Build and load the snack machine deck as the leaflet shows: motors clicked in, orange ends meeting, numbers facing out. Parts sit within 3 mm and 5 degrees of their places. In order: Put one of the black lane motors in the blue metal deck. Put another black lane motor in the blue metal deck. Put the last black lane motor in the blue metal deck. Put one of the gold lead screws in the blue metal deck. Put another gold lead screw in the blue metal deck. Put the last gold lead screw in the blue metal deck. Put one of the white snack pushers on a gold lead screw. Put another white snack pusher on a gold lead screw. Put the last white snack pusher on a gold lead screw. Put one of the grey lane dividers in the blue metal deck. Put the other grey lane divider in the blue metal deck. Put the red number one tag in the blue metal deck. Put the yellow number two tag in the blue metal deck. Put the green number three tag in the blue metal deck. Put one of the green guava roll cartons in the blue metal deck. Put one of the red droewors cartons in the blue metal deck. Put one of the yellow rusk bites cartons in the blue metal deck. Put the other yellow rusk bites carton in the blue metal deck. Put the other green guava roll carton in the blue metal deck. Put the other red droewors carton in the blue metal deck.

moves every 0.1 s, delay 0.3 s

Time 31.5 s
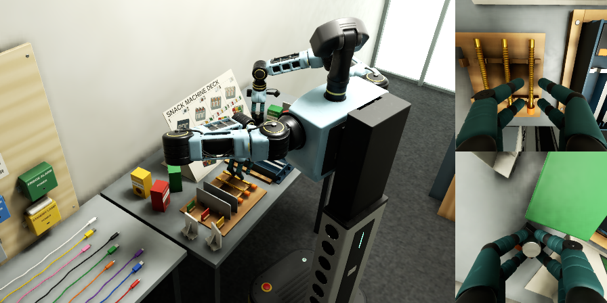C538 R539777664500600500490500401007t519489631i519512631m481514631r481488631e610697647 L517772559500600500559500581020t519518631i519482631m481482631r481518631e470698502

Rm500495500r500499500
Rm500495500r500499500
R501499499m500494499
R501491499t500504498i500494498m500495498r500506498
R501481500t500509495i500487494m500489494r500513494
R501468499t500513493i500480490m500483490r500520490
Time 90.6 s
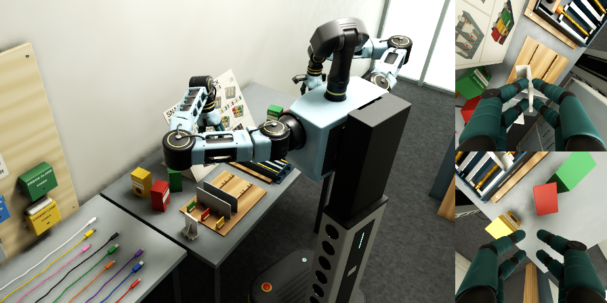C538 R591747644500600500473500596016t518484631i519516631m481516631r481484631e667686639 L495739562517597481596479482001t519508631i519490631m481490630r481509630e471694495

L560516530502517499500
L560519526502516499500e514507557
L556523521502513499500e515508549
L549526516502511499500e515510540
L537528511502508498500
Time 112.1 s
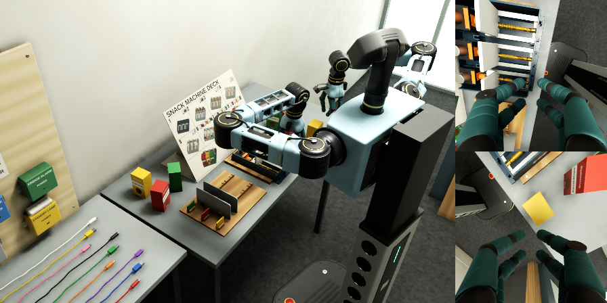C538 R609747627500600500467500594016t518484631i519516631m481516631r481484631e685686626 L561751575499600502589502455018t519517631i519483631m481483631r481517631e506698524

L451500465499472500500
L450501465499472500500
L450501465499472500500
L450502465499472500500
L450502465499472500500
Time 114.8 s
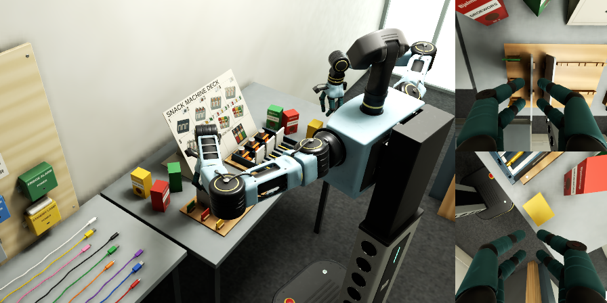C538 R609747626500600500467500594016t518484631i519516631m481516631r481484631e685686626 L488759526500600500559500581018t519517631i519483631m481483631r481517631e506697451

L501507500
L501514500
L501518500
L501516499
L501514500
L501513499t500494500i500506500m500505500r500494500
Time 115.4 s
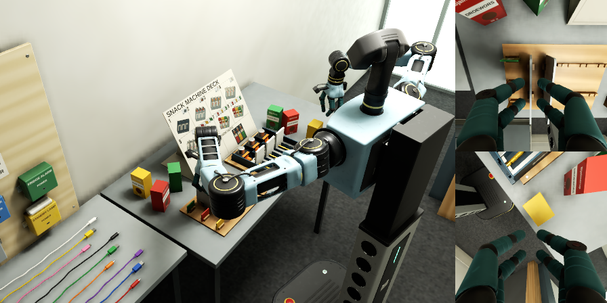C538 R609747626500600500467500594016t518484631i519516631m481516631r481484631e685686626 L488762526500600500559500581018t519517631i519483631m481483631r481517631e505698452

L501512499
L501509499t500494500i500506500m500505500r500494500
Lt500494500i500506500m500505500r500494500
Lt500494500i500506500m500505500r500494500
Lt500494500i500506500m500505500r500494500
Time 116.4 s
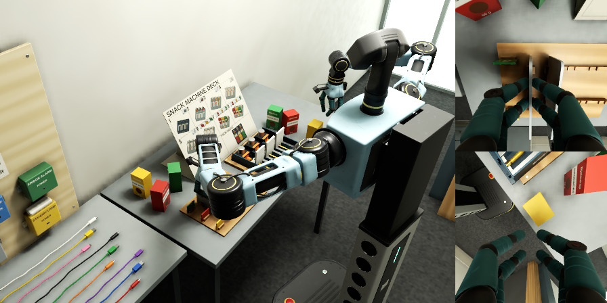C538 R609747626500600500467500594016t518484631i519516631m481516631r481484631e685686626 L489769526500600500559500581001t519507632i519490632m481490631r481508632e505699453

L501496500t500481489m500529482
L501491499
L501484499
L501477499
L501469499
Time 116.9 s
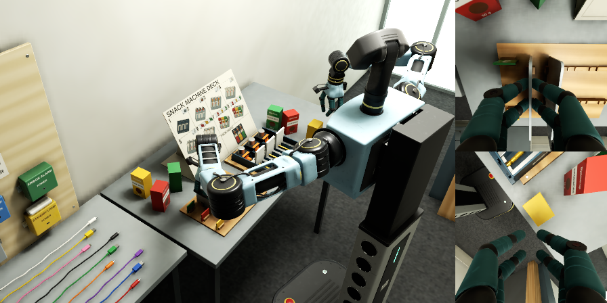C538 R609747626500600500467500594016t518484631i519516631m481516631r481484631e685686626 L488768526500600500559500581000t519506630i519492631m481492630r481506630e505699453

L501460500
L505454505
L512451514
Re499499500 L522456526e487493524
L532465538
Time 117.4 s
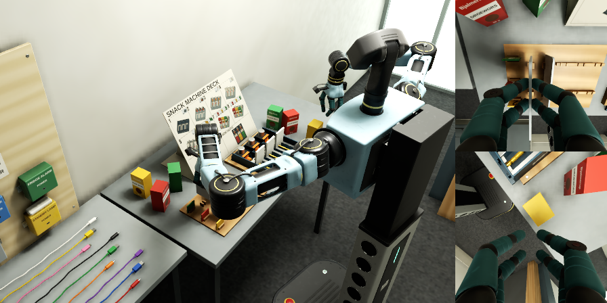C538 R609747626500600500467500594016t518484631i519516631m481516631r481484631e685686626 L489756526500600500559500581000t519506630i519492631m481492630r481506630e506697451

L538475545
L541483549
L542488550
L543491550
L544493550e492496559
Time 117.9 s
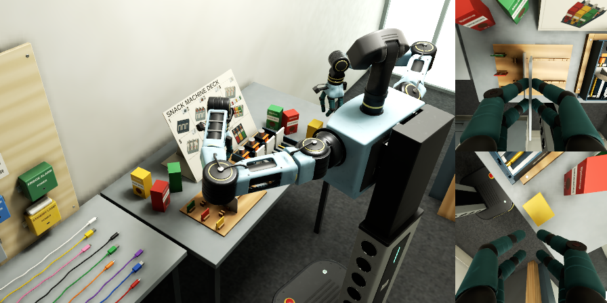C538 R609747626500600500467500594016t518484631i519516631m481516631r481484631e685686626 L501740542500600500559500581000t519506630i519492631m481492630r481506630e499695466

L543495550e497494561
L543497550
L543499551
L543501550
L541504548
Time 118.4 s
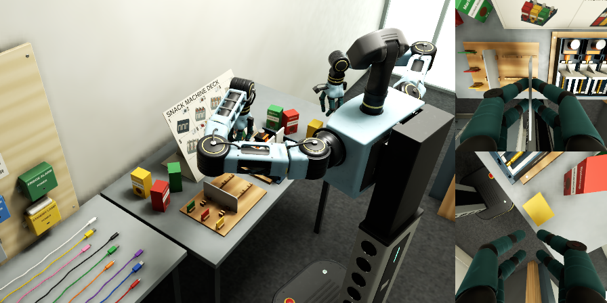C538 R609747626500600500467500594016t518484631i519516631m481516631r481484631e685686626 L519737564500600499559501581000t519506630i519492631m481492630r481506630e496693493

L538506544
L533508539
L527511531
L520514523
L513518515
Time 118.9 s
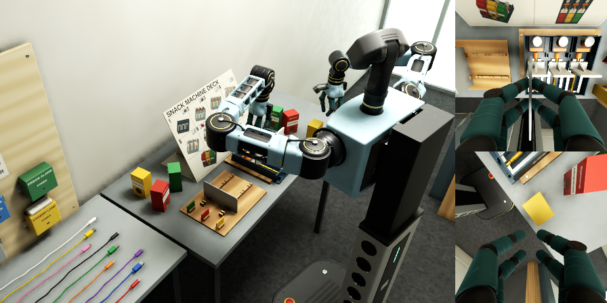C538 R609747627500600500467500594016t518484631i519516631m481516631r481484631e685686626 L535739583500600499559501581000t519506630i519492631m481492630r481506630e500692513

L506522507
L501525501
L500526499
L500526498t500482490i500531479r500472482
L500526499
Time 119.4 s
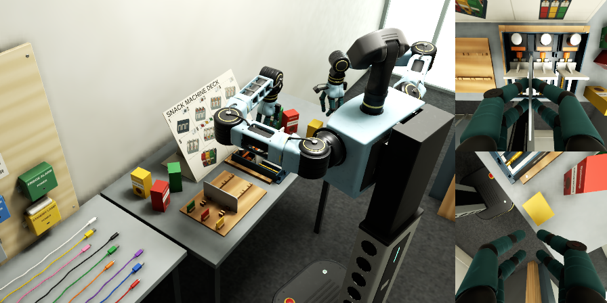C538 R609747627500600500467500594016t518484631i519516631m481516631r481484631e685686626 L542747592500600499559500581000t519506630i519492631m481492630r481506630e506696524

L500521499
L500513499
L500505498
hold
hold
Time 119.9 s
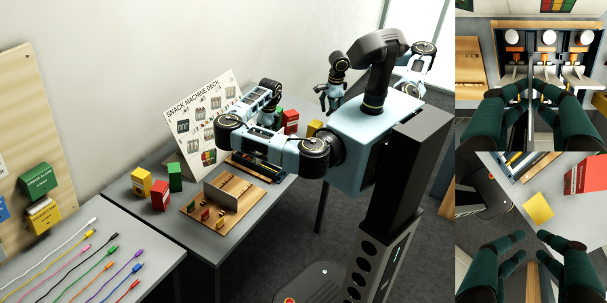C538 R609747627500600500467500594016t518484631i519516631m481516631r481484631e685686626 L542757592500600500559500581000t519506630i519492631m481492630r481506630e506700524

hold
hold
hold
L499499498
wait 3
L500503499499500501500
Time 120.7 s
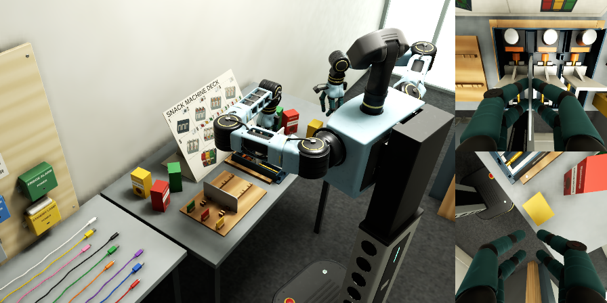C538 R609747627500600500467500594016t518484631i519516631m481516631r481484631e685686626 L542757591500600500559500581000t519506630i519492631m481492630r481506630e506701524

L500506499
L500508499499500502500
L501508499i500532478m500529481r500473482
L501507498
L502506497
L502506497
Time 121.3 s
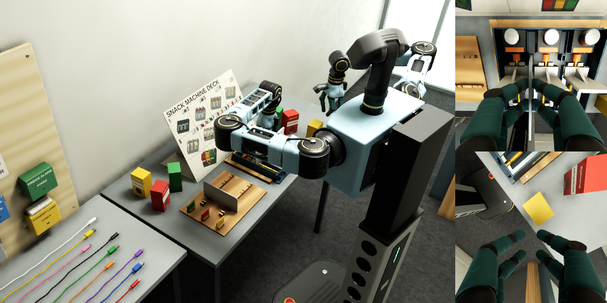C538 R609747627500600500467500594016t518484631i519516631m481516631r481484631e685686626 L542759592499600499559502581000t519506630i519492631m481492630r481506630e506701524

L501507498
L500506499
hold
hold
hold
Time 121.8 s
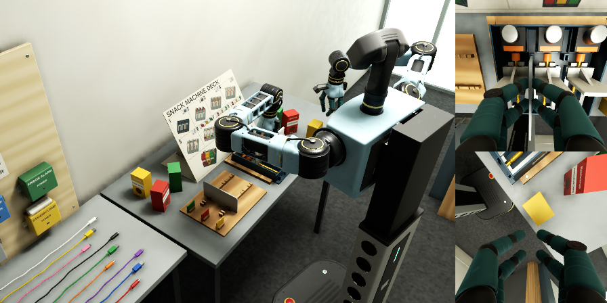C538 R609747627500600500467500594016t518484631i519516631m481516631r481484631e685686626 L543762591498600499559502581000t519506630i519492631m481492630r481506630e507703525

L500505498
L500510498
L500514499
L500515499
L500510499
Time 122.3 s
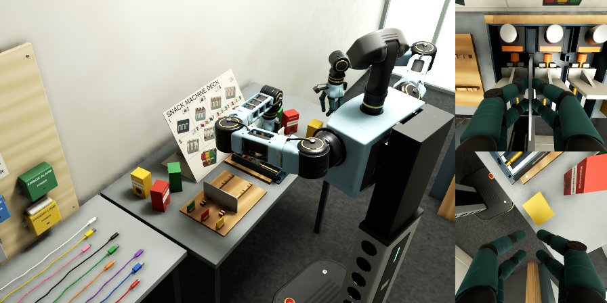C538 R609747627500600500467500594016t518484631i519516631m481516631r481484631e685686626 L542764591498600499559502581000t519506630i519492631m481492630r481506630e507703525

hold
hold
hold
Lt500486493i500525485m500523487r500479488
Lt500495498i500509496m500508497r500492497
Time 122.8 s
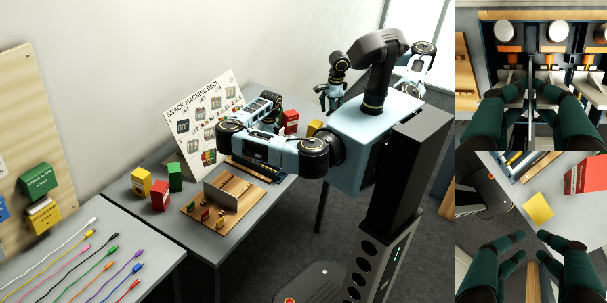C538 R609747627500600500467500594016t518484631i519516631m481516631r481484631e685686626 L542769591498600499559502581000t519506630i519492631m481492630r481506630e507705525

Lt500501500i500499500m500499500r500501500
Lt500503500i500497500m500497500r500503500
Lt500505500i500495500m500495500r500505500
Lt500507500i500494500m500493500r500507500
Li500496500m500495500
Lm500498500
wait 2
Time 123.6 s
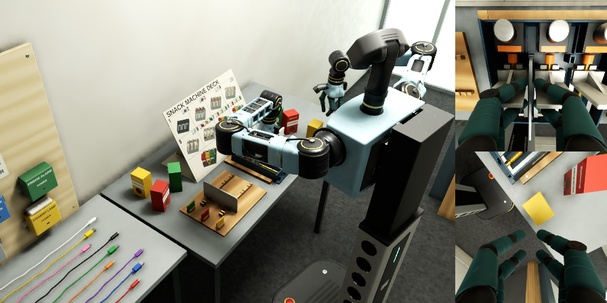C538 R609747627500600500467500594016t518484631i519516631m481516631r481484631e685686626 L542769591498600499559502581011t519513631i519486631m481486631r481512631e507705525

L499494499
L499487499t500502500i500498500m500498500r500502500
L500476499
L498469496
L490467486
L479469473500500499500
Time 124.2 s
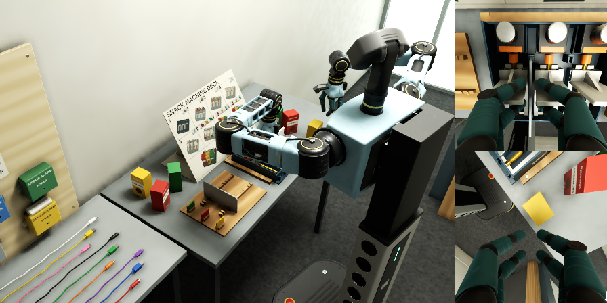C538 R609747627500600500467500594016t518484631i519516631m481516631r481484631e685686626 L542766591498600499559502581015t519516631i519484631m481484631r481516631e507705525

L468476461
L461482453
L459489449
L458493448e485493441
L458497448
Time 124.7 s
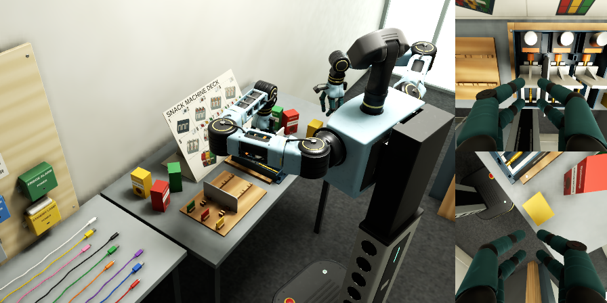C538 R609747627500600499467500594016t518484631i519516631m481516631r481484631e685686626 L535754583499600500559501581018t519517631i519483631m481483631r481517631e502699516

L457499447
L457501447500500499500
L458502447
L459504449
L461507451
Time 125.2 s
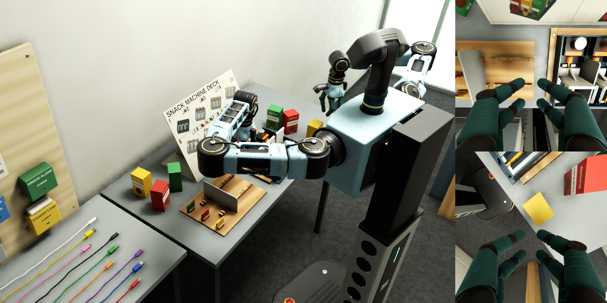C538 R609747627500600499467500594016t518484631i519516631m481516631r481484631e685686626 L515752559499600500559500581018t519517631i519483631m481483631r481517631e495697484

L465509456
L470511463
L477514472
L484515479
L491511488
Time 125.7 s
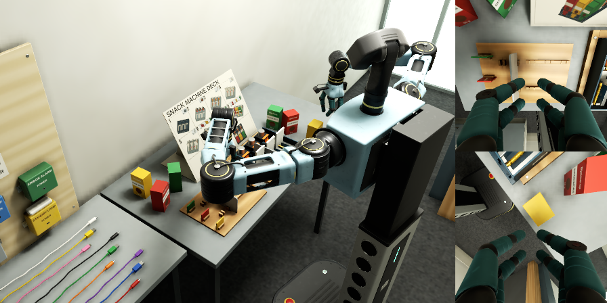C538 R609747626500600500467500594016t518484631i519516631m481516631r481484631e685686626 L500754540500600501559499581018t519517631i519483631m481483631r481517631e499697465

L497506494
hold
hold
hold
hold
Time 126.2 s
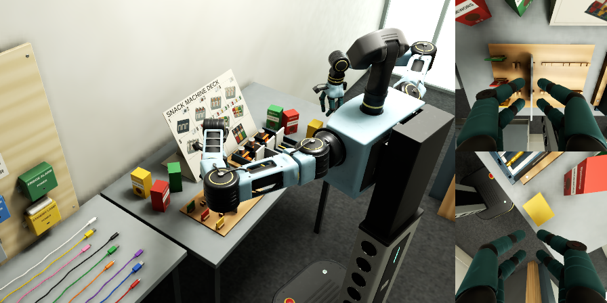C538 R609747626500600500467500594016t518484631i519516631m481516631r481484631e685686626 L494759534500600500559500581018t519517631i519483631m481483631r481517631e502698458

hold
L501499500
hold
hold
L501500500
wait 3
L501507500
L501514500
L501517500
L501516499
L501514499
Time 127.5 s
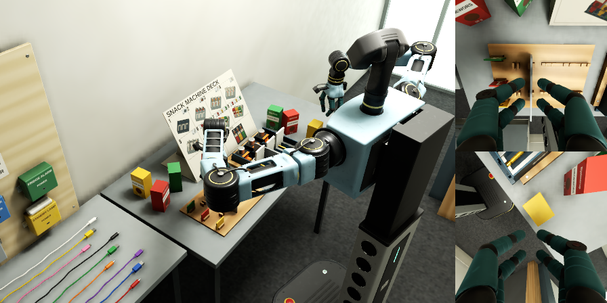C538 R609747626500600500467500594016t518484631i519516631m481516631r481484631e685686626 L494759534500600500559500581018t519517631i519483631m481483631r481517631e502698458

L501514499t500495500i500506500m500504500r500495500
L501512499
L501509499t500495500i500506500m500504500r500495500
Lt500495500i500506500m500504500r500495500
L501502499t500495500i500506500m500504500r500495500
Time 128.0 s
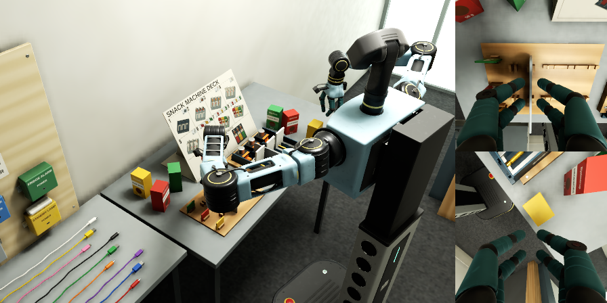C538 R609747626500600500467500594016t518484631i519516631m481516631r481484631e685686626 L494767534500600500559500581016t519516631i519484631m481483631r481516631e502699459

Lt500495500i500506500m500504500r500495500
Lt500499500i500501499m500504500r500495500
Lt500501500i500501499m500504500r500499500
Lm500502500
Lt500491496i500515494m500510495r500487494
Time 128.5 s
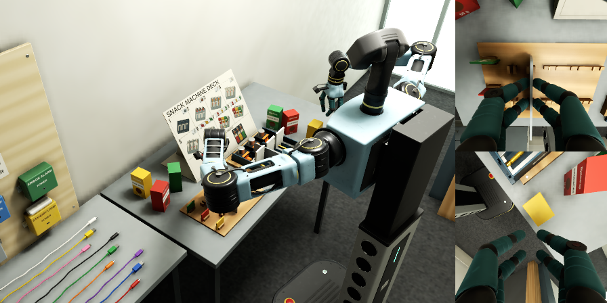C538 R609747626500600500467500594016t518484631i519516631m481516631r481484631e685686626 L494769534500600500559500581001t519508631i519491632m481490631r481509632e502700459

Lt500483492i500526486m500521488r500476486
L501497500t500478488i500532479m500529481r500468479
L501491500r500470480
L501484500
L501478500t500480489
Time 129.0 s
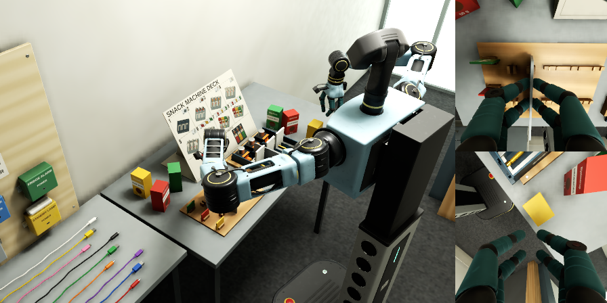C538 R609747626500600500467500594016t518484631i519516631m481516631r481484631e685686626 L494769534500600500559500581000t519507631i519493631m481492630r481507631e502700459

L504471504
L510465511
L518462522e491492520
L527462532e487492532
L533466540e485492543
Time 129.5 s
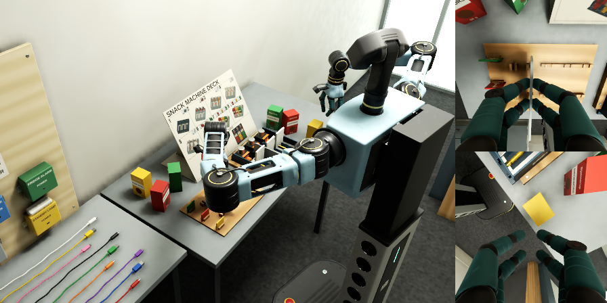C538 R609747626500600500467500594016t518484631i519516631m481516631r481484631e685686626 L495761535500600500559500581000t519507631i519493631m481492630r481506631e502699459

L537471545e487494551
L539476548e489493555
L541480549e493492558
L541484549
L542487549
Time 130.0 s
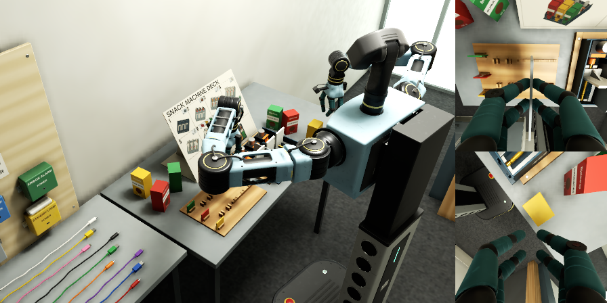C538 R609747626500600500467500594016t518484631i519516631m481516631r481484631e685685626 L507746550499600500559500581000t519507631i519493631m481492630r481506631e497696472

L542488550
L542491550
L542493551
L542496551
L542498550
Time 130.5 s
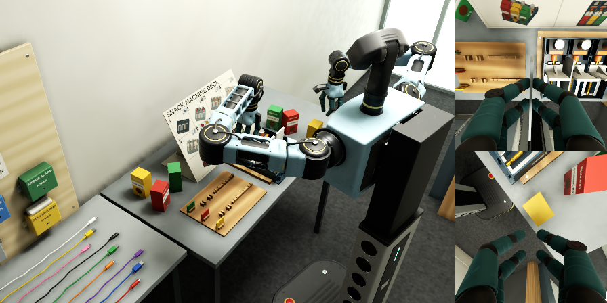C538 R609747627500600500467500594016t518484631i519516631m481516631r481484631e685686626 L525740572499600499559501581000t519507630i519493631m481492630r481506631e496693499

L541500548
L537503544
L533505539
L526509532
L519512524i500532478r500471481
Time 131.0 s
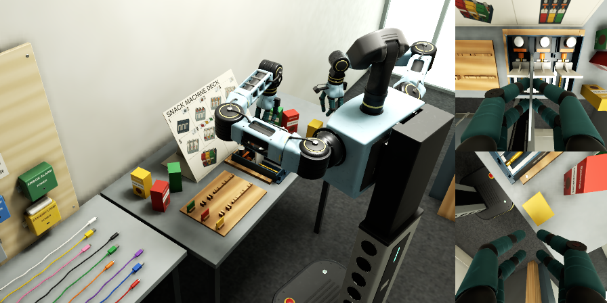C538 R609747627500600500467500594016t518484631i519516631m481516631r481484631e685686626 L543739594500600499559501581000t519507630i519493631m481492630r481506631e506691525

L512517515
L506521507
L502525502
L499526499
L499527499
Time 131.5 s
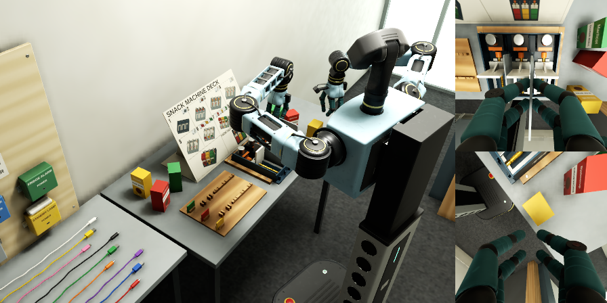C538 R609747627500600500467500594016t518484631i519516631m481516631r481484631e685686626 L553744606500600499559501581000t519507631i519493631m481492630r481506631e518692538

L499527498
L500521499
L500513498
hold
hold
